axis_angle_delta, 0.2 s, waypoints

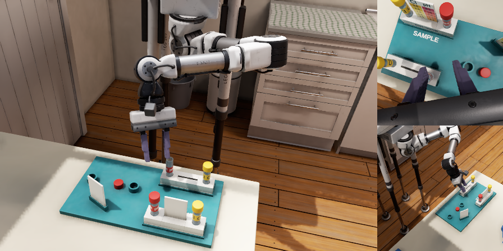R 737 -3 134, 41 19 -89, 43 -90 1, 42. Camera 1374 138 716, -80 -8 -59, -14 99 5

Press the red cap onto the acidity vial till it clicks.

position: 0.4 -4.5 -2.2; rotation: 0.05 -0.06 1.00 8.7
